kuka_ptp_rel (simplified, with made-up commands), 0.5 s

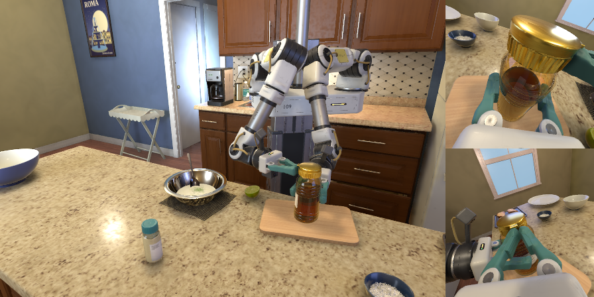R joints -7 76 -30 103 -35 -105 -155, 531 -198 146, 79 61 0, 61 -79 0, 0. L joints -56 80 -27 85 7 -51 -154, 549 -161 82, 78 -55 -30, -58 -81 1, 62. Torso joints 772. Camera 1174 -409 442, -94 4 -33, 6 100 -3

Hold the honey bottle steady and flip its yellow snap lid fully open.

R: PTP_REL {A1 -1.18, A2 -3.68, A3 -1.18, A4 2.75, A5 -0.76, A6 0.48, A7 1.14}
L: PTP_REL {A1 -1.44, A2 1.38, A3 -1.87, A4 -0.70, A5 0.92, A6 0.38, A7 1.82}
L: GRIP(52.4)
